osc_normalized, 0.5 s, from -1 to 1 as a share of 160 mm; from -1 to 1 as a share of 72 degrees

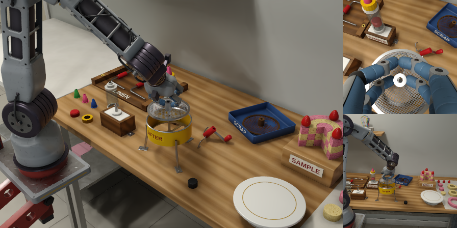R 640 -252 210, 57 25 -78, 40 -92 -1, 0, tips 18 -9 144, 18 5 143, -18 16 146, -18 -16 146. Camera -123 -1047 853, 59 61 -54, 71 -71 -2

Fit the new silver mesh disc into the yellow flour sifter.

[0.002, -0.003, -0.075, 0.000, 0.000, 0.000, 1.00, 0.000, 0.000, 0.000, 0.000, 0.000, 0.000, 0.000, 0.000, 0.000, 0.000, 0.000, 0.000]
